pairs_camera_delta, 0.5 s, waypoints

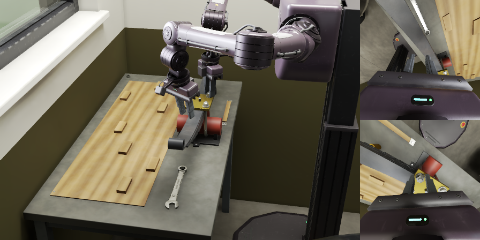R 114 -108 1902, 0 88 48, 45 43 -78, 28. L 22 -25 1585, 18 77 62, -70 -34 63, 29. Base. Camera 988, -1 -88 -48

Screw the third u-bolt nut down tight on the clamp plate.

R: position x=-1 y=+0 z=-1 rotation rx=-0.2 ry=-21.1 rz=-11.6 | L: position x=+0 y=+0 z=+0 | base forward=+0 left=+0 turn_left=+0.0
